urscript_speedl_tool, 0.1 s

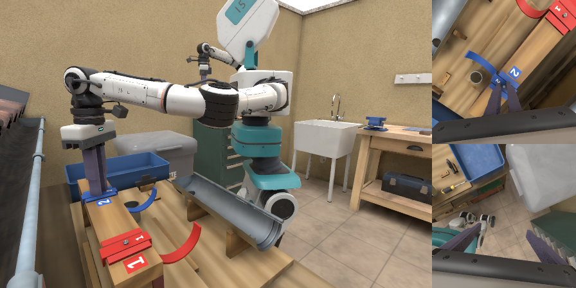R -73 16 1284, 0 100 0, -9 0 100, 128. L -292 238 488, 1 100 0, -8 0 -100, 15. Base. Camera 438, 0 24 97, 100 -1 0

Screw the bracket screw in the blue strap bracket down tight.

speedl(in_tool([0.000, 0.000, 0.000, 0.00, 0.00, 0.00]), a=5) # right
rq_move(0) # right
speedl(in_tool([0.000, 0.000, 0.000, 0.01, 0.01, -2.23]), a=5) # left
rq_move(225) # left
set_base([0.000, 0.000, 0.00])
